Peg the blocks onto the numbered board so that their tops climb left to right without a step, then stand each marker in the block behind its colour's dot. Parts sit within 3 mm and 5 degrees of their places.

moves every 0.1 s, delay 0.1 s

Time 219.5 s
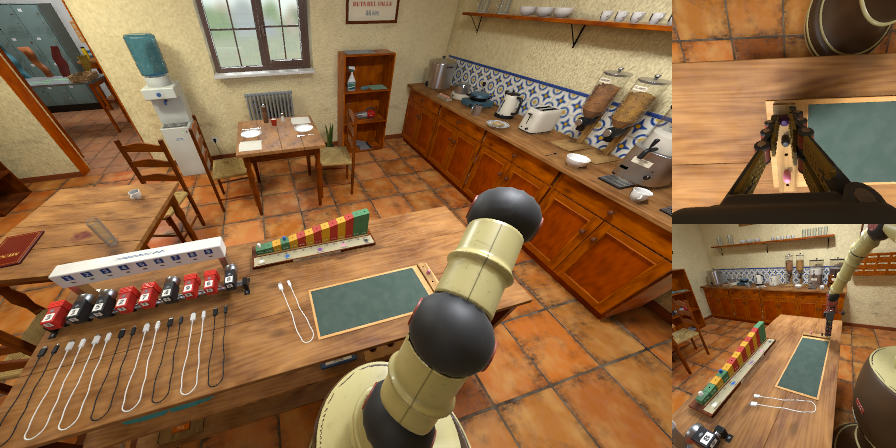C543 R615720383501600500403501474014e575570330

R497470500
R493470503
R481470510
R467470518
R453469527
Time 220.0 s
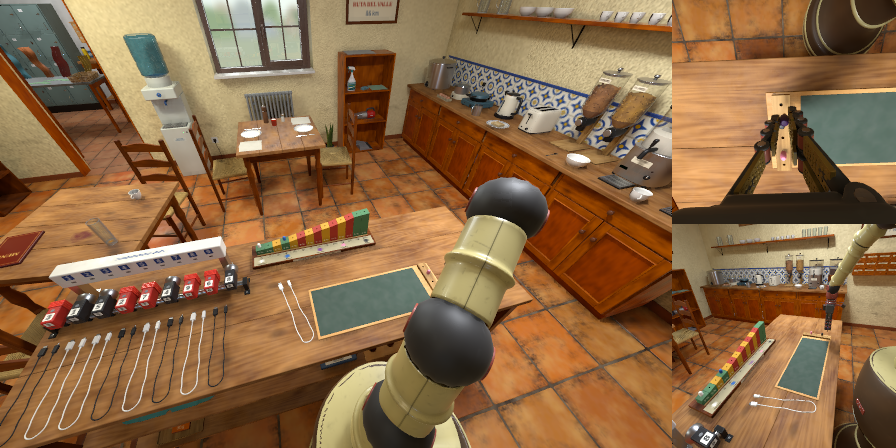C543 R611706385501600500403501474014e568562326

R444470532
R440473533
R439475534
R439480535
R439486535
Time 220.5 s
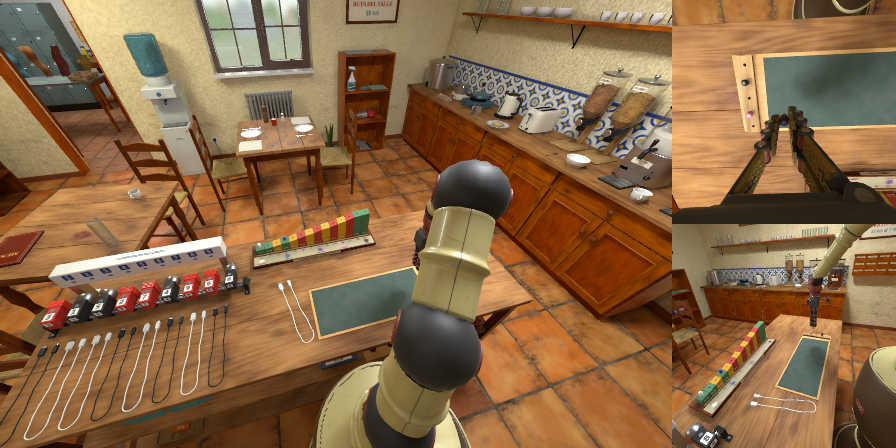C543 R583692402502600500403502474014e552555328

R439492534
R439496535
R439499534
R439499535
R439498535
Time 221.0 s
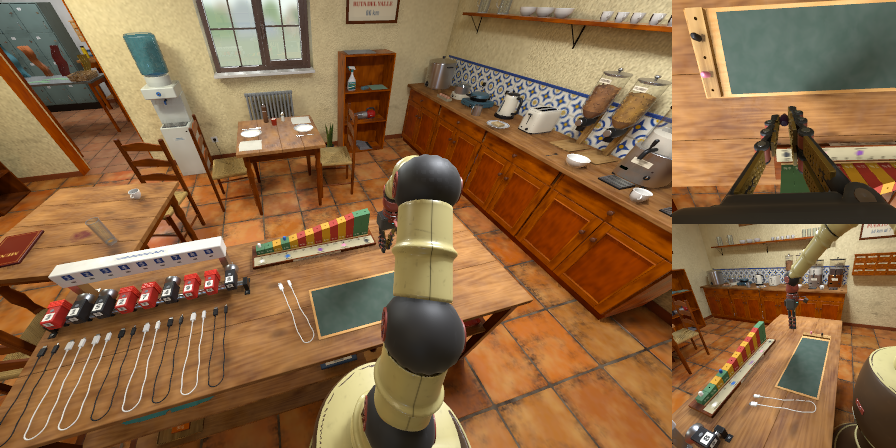C543 R551688421502600499403501474014e539558337

R439499534
R439499534
R439499535
R439499535
R439499534
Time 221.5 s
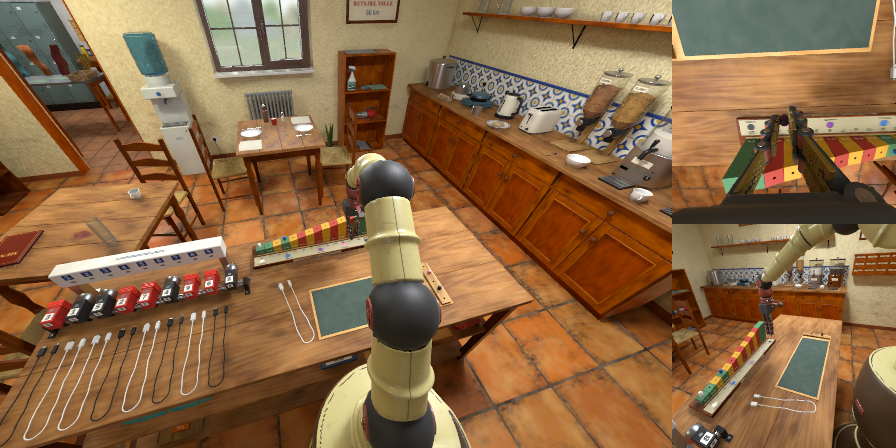C543 R519688441502600499403501474014e524568349

R440500534
R443501533
R450504528
R459505523
R473504514
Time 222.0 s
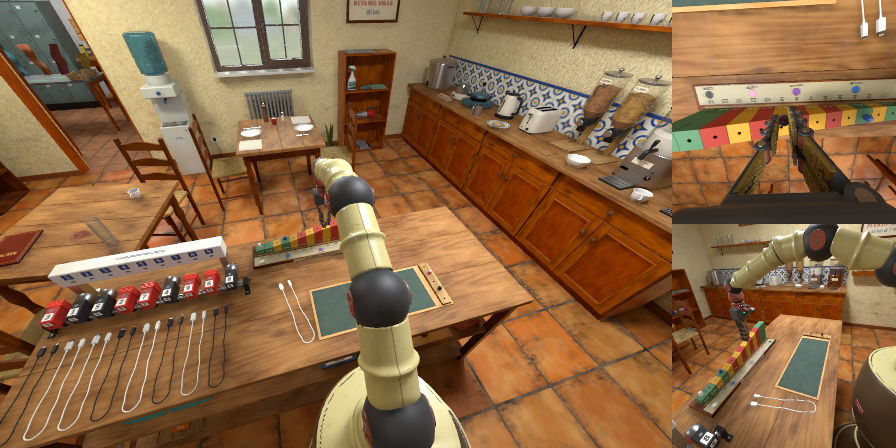C543 R488689458502600499403501474014e510585361

R486501507
R496499501
hold
hold
R500499499
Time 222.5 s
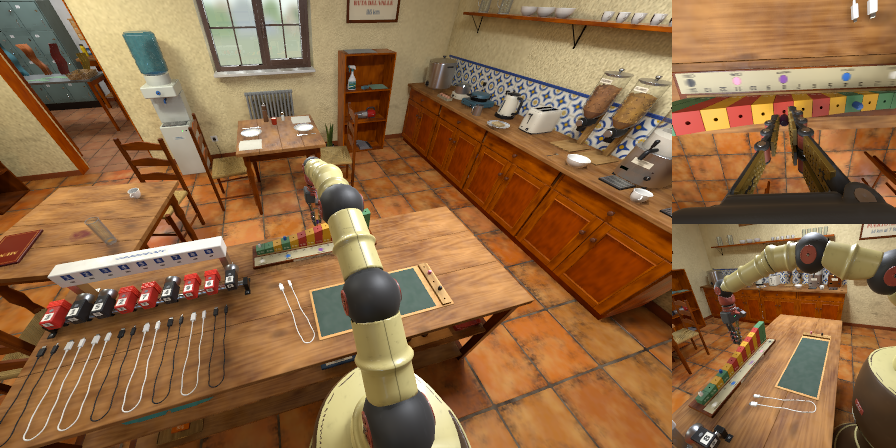C543 R481690463501600500403501475014e506591364

hold
R499502499
R500506499
R500508498
R500507498
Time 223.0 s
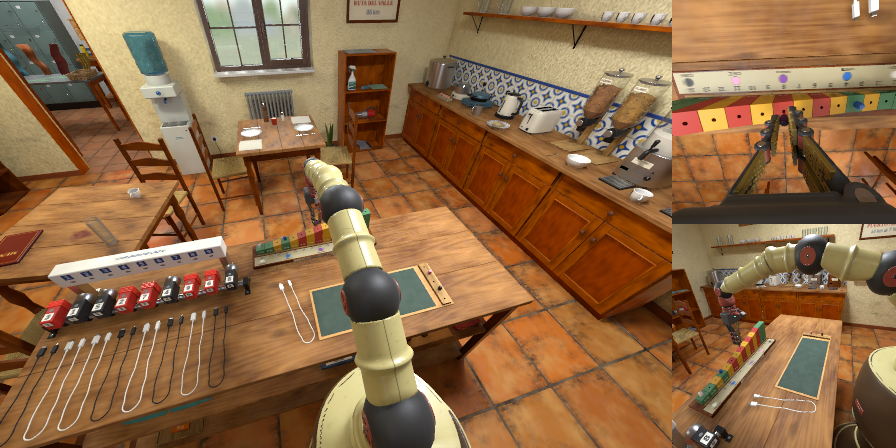C543 R480692463501600500403501475014e506593365

R500506498
R500506498
R500506498
R500506498
R500505498
